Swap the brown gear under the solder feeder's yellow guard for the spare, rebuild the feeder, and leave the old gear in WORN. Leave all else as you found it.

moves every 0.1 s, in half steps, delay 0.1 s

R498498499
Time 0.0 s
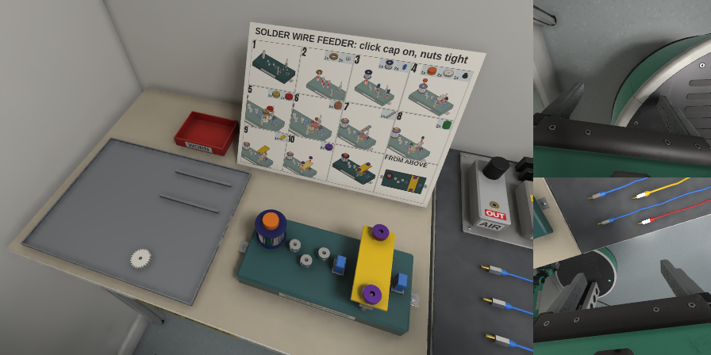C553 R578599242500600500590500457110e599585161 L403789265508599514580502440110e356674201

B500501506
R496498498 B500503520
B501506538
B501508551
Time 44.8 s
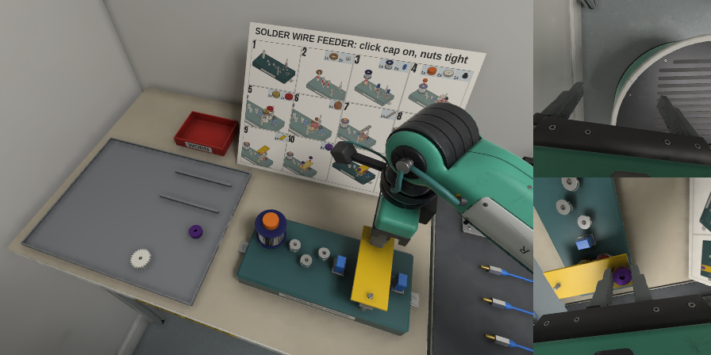C553 R536620310500600500537500593026e590573234 L384754258505599515591502459110e352639185

hold
hold
R497498497500466500500
R497498497498430499500
R497498497501406498500
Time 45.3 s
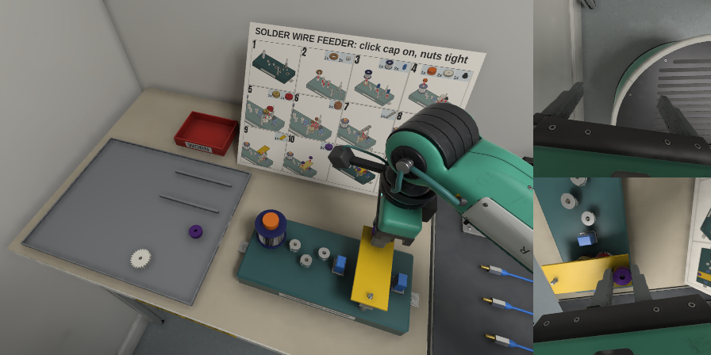C553 R536620310500600500513500599026e590572235 L384754258505599515591502459110e352639185

R497498497500390500500
R497498497500384500500e501488503
R497498497500384500500
R497498497500384500500
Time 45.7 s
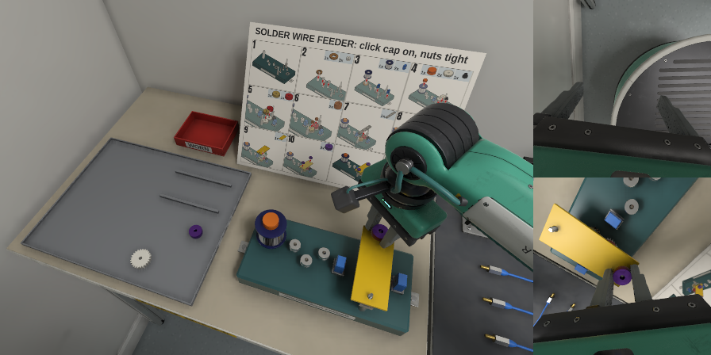C553 R536620309500600500444500583026e591571235 L384754258505599515591502459110e352639185

R496496498500382500500
R496498498500384500500
R496498498500384500500
R496498498500384500500e502488501
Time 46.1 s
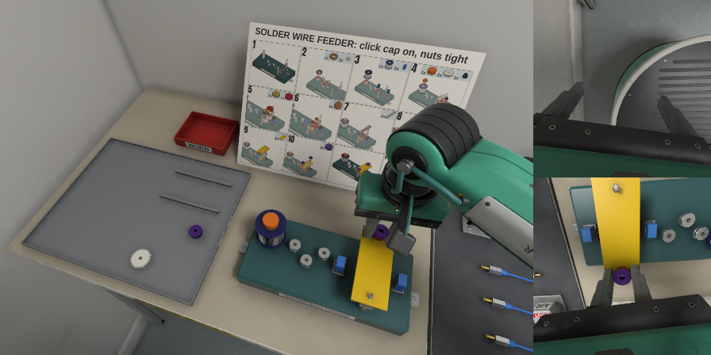C553 R536620309500600500401500511026e591570235 L384754258505599515591502459110e352639185

R496498498500384500500
R496498498500384500500
R494498498500384500500
R494498498500384500500
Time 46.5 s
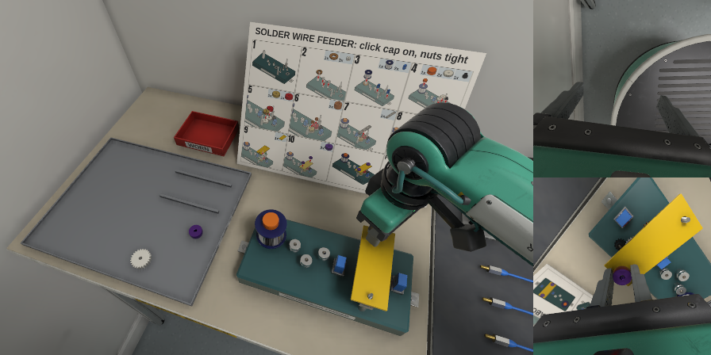C553 R536620309500600500435500424026e591568235 L384754258505599515591502459110e352639185

R494498498500384500500
R494498498500384500500
R494498498500384500500e501490503
R493498497500382500500
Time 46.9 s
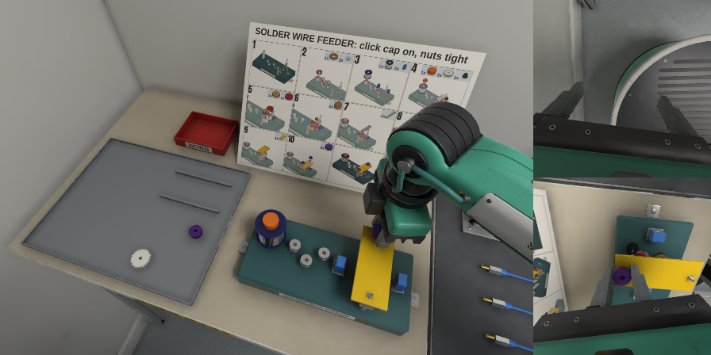C553 R536620310500600500516500401026e591567235 L384754258505599515591502459110e352639185

R493498497500384500500
R493498495500384500500
R493498495500382500500
R493498495500382500500
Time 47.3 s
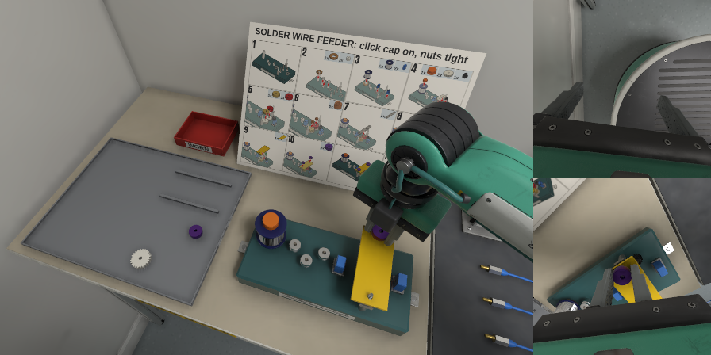C553 R536620310500600500586500448026e591566235 L384754258505599515591502459110e352639184

R493498495498388499500
R495498496498410499500e501490503
R495498496498438499500
R496498494498468499500
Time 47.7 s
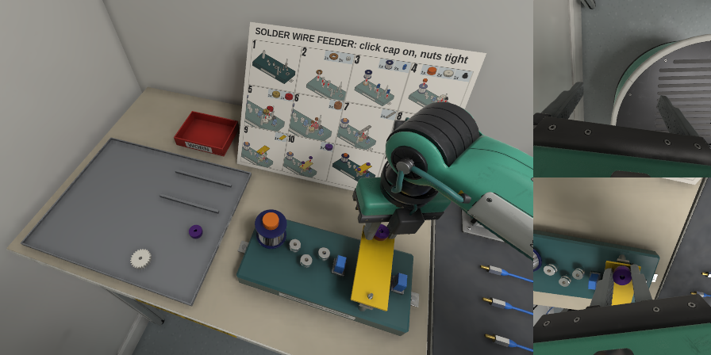C553 R536620310500600500599500512026e592564235 L384754258505599515591502459110e352639184

R496498494498488499500
hold
hold
R497498497500500500500
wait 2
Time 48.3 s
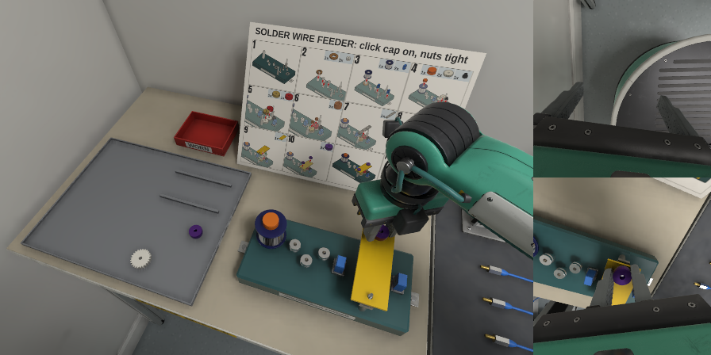C553 R536620310500600500598500518026e592564235 L384754258505599515591502459110e352639184

hold
R498498499500500500500
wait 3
R499498497500500500510
R499498497500500500508
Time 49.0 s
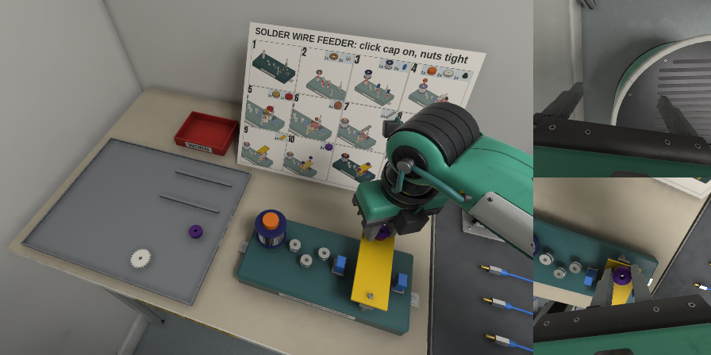C553 R536620310500600500598500519028e592564235 L384754258505599515591502459110e352639185

hold
R496498498498524499500
R495498496498556499500
R495498496500586500500
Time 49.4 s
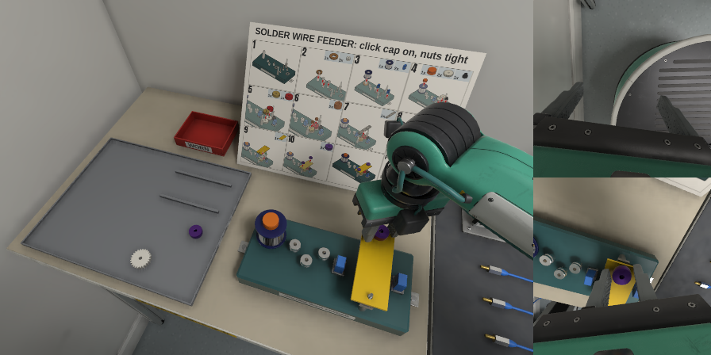C553 R536620310500600500600500506034e591565235 L384754258505599515591502459110e352639185

R497496497500604500500
R498496499500612500500
R498498499501616498500e499502502
R498500499501616498500
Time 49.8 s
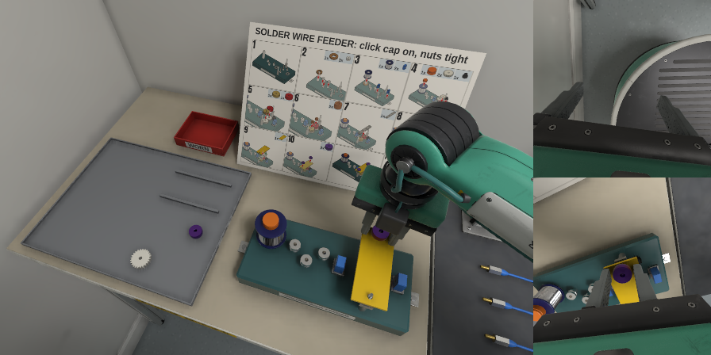C553 R536620309500600499576500435034e591566235 L384754258505599515591502459110e352639185

R498498499500616500500
R499498497500616500500
R499496497500618500500e501502498
R496498498502616501500
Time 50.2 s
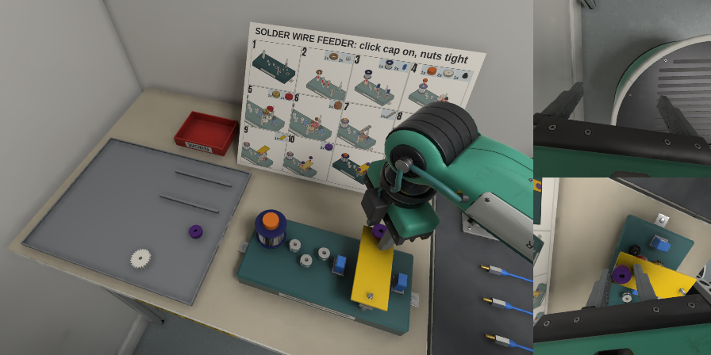C553 R536620309500600499499499400034e591567235 L384754258505599515591502459110e352639185

R498498499501616498500
R499498497501616498500
R498498499500616500500
R498498499500616500500e500502500
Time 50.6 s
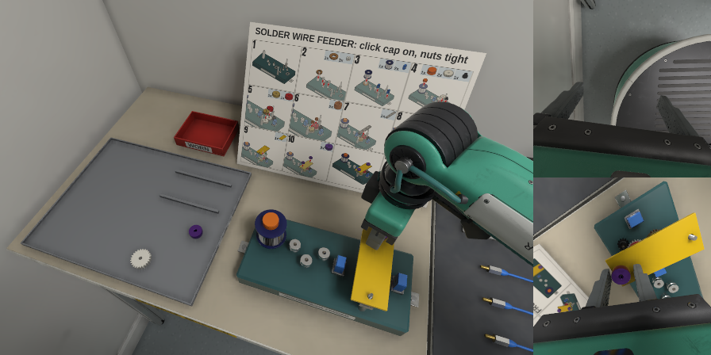C553 R536619309500600500423500436034e591569235 L384754258505599515591502459110e352639184

R496498498500616500500
R498498499501616498500
R499498497501616498500
R499498497500614500500e501502498
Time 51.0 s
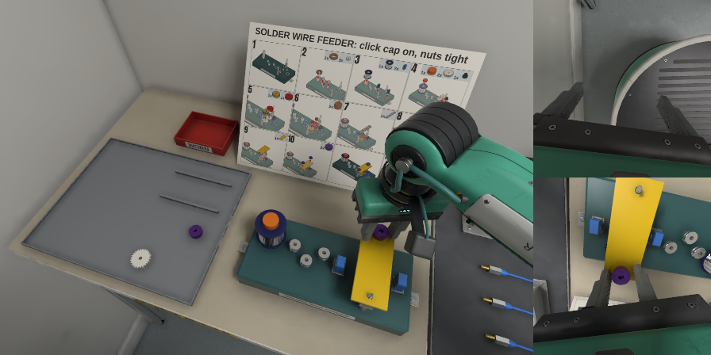C553 R536620309500600499400500507034e591569235 L384754258505599515591502459110e352639185

R497498497500616500500
R498498499500616500500
R498498499501616498500
R498498499501616498500
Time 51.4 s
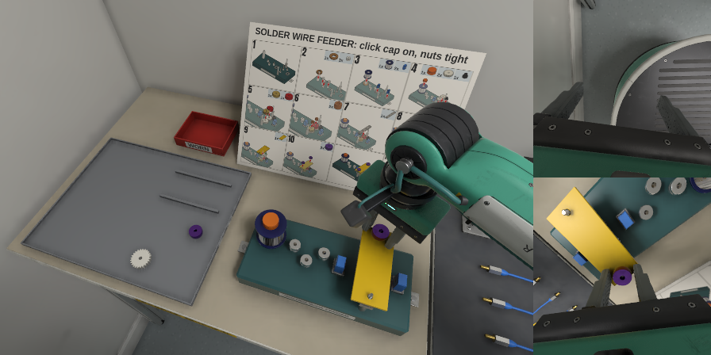C553 R536620309500600500450500586034e591571235 L384754258505599515591502459110e352639184

R496498498500614500500e499502502
R498498499500600500500
R498496499500576500466
R498498499500544500500
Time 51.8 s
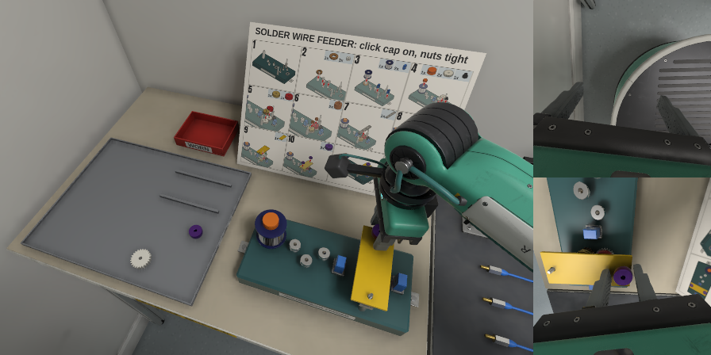C553 R536620309500600500525500597034e590572235 L384754258505599515591502459110e352639184

hold
R497498497500504500500
R497498497500500500500
R497498497500478500500
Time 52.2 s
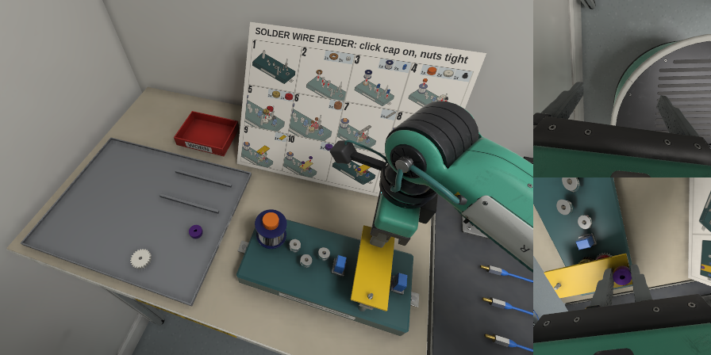C553 R536619310500600500538500593026e590572235 L384754258505599515591502459110e352639184

R497498497500446500500
R497498497500416500500
R497498497500394500500
R497498497500384500500
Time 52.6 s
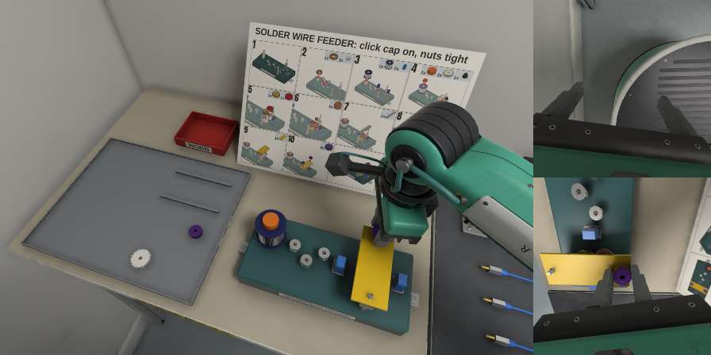C553 R536619310500600500503500600026e591572235 L384754258505599515591502459110e352639184

R499498497500382500500e502488501
R499498497500384500500
R498498499500384500500
R496498498500384500500
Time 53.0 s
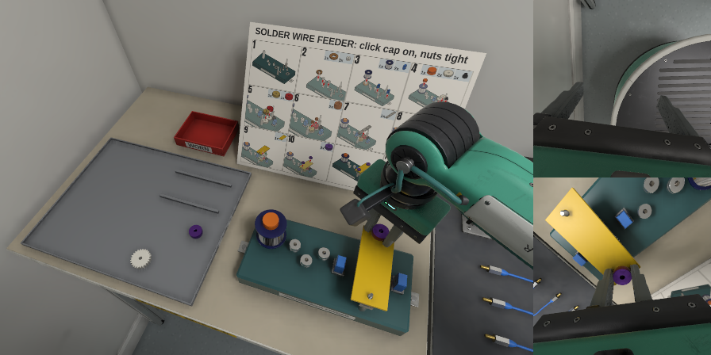C553 R536619309500600500426500567026e591570235 L384754258505599515591502459110e352639185

R496498498500384500500
R496498498500382500500
R496498498500386500500e502490501
R496498498500386500500
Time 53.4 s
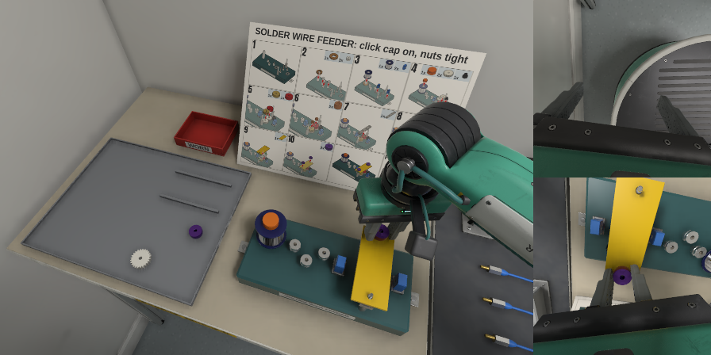C553 R536619309500600500403500476026e591568235 L384754258505599515591502459110e352639185

R494498498500384500500
R494498498500382500500
R494498498500382500500
R494498498500384500500
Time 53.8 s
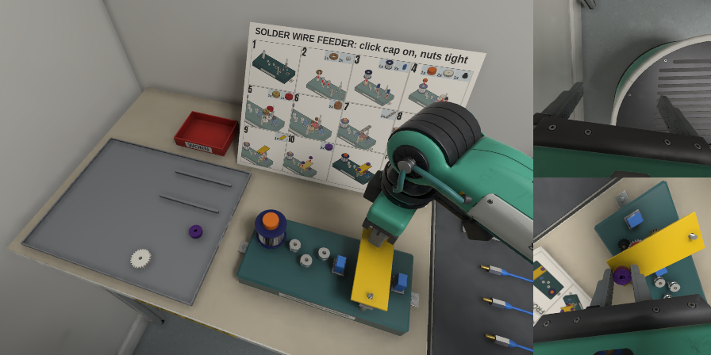C553 R536619309500600500455500411026e591567235 L385754258505599515591502459110e352639184

R493498497500384500500e501490503
R493498497500382500500
R493498497500384500500
R493498497500384500500
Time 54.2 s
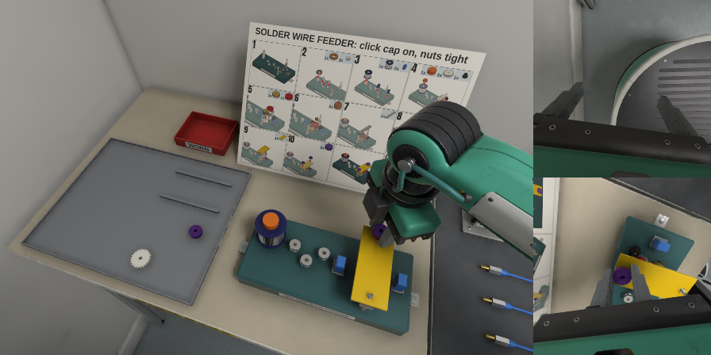C553 R536619310500600500539500408026e591566235 L384754258505599515591502459110e352639184

R493498495500382500500
R493498495500384500500
R493498495498384499500
R493498495498400499500e501492503
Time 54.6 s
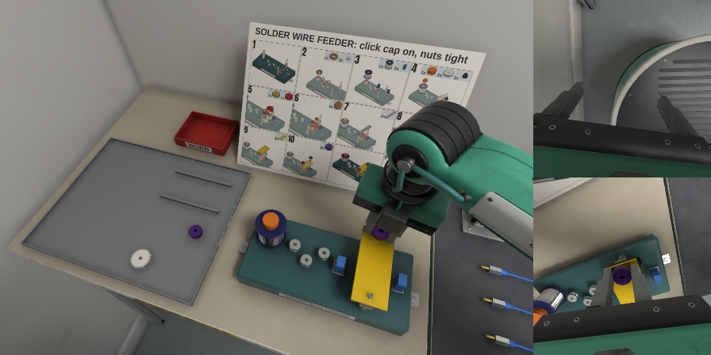C553 R536619310500600500595500470026e592566235 L384754258505599515591502459110e352639184

R496498494498426499500e498494504
R496498494498456499500
R496498494498482499500
hold
